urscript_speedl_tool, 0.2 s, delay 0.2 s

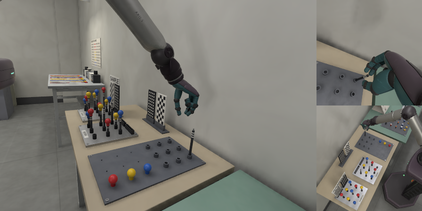R 114 190 599, -1 100 0, 95 0 32, 19, tips 15 30 125, 24 64 125, 6 63 125, -9 40 66, -21 39 59. Base. Camera 1208, 2 27 96, 100 -8 0

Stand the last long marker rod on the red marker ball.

speedl(in_tool([-0.010, 0.012, 0.051, 0.03, 0.02, 0.05]), a=5)
rq_move(206)
set_thumb([0.000, 0.000, 0.000])
set_index([0.000, 0.000, 0.000])
set_middle([0.000, 0.000, 0.000])
set_ring([0.000, 0.000, 0.000])
set_little([0.000, 0.000, 0.000])
set_base([0.000, 0.000, 0.00])
